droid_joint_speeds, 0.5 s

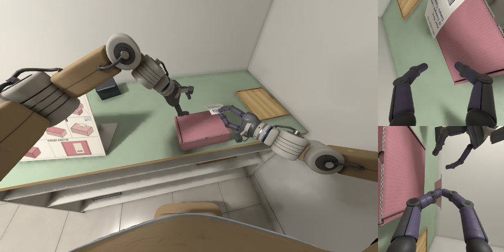R joints 51 62 -86 130 18 -26 63, 452 -142 169, 75 63 -20, 22 4 97, 0, tips 0 -5 145, 0 6 146. L joints 86 9 -69 77 -72 -18 134, 518 -11 156, 35 -46 -82, -88 15 -46, 55, tips 0 36 146, 0 -36 147. Torso joints 460. Base. Head -2 51. Camera 101 -4 524, 63 -2 -78, -3 -100 0

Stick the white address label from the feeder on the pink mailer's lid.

[-0.05, -0.15, -0.01, 0.00, 0.00, -0.05, -0.09, 1.00, 0.000, 0.000, 0.000, 0.000, 0.000, 0.000, -0.01, -0.10, 0.03, -0.13, -0.02, -0.08, 0.26, 0.56, 0.000, 0.000, 0.000, 0.000, 0.000, 0.000, 0.000, 0.000, 0.000, 0.000, 0.00, 0.00]
